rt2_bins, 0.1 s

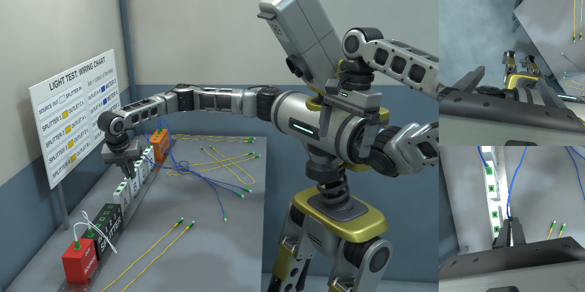R 464 -411 145, -24 -21 -95, -86 51 10, 7. L 158 176 387, 8 -5 -100, -1 -100 5, 110. Base. Camera 792 742 726, -46 -80 -39, -86 51 -3

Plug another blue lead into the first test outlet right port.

0 134 122 128 111 133 121 254 128 128 128 128 128 128 0 128 128 128
